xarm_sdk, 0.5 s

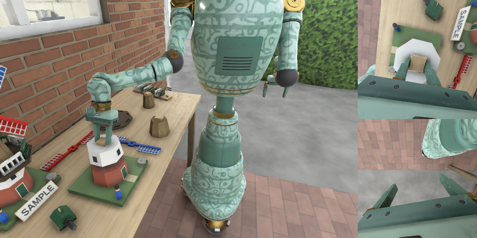R 133 -320 887, -1 0 -100, 0 100 0, 110. L -425 527 935, -24 7 -97, 24 97 1, 40. Base. Camera -1036 196 1402, 86 5 -51, 6 -100 -1
right.set_servo_cartesian([133.0, -319.8, 887.4, 179.7, -0.4, -179.9])
right.set_gripper_position(850)
left.set_servo_cartesian([-424.8, 526.9, 935.3, 179.7, -14.4, 166.2])
left.set_gripper_position(306)
base.move(0.0, 0.0, 0.0)

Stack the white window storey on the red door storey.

right.set_servo_cartesian([133.2, -319.9, 887.3, 179.7, -0.4, -179.9])
left.set_servo_cartesian([-432.1, 525.0, 929.6, 180.0, -14.6, 167.1])
left.set_gripper_position(3)
